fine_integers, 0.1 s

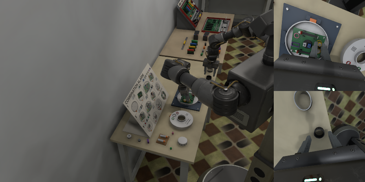R 585 -321 51, 1 0 -100, -91 -42 -1, 58. L 502 -1 45, -21 -15 -97, -58 82 0, 13. Base. Camera -350 964 1227, 64 -41 -65, -60 -79 -9
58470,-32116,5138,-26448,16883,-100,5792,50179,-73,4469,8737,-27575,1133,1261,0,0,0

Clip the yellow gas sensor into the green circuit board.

58574,-32135,5047,-26454,16885,-80,5792,50192,-30,4162,8734,-27593,1130,650,1,1,1
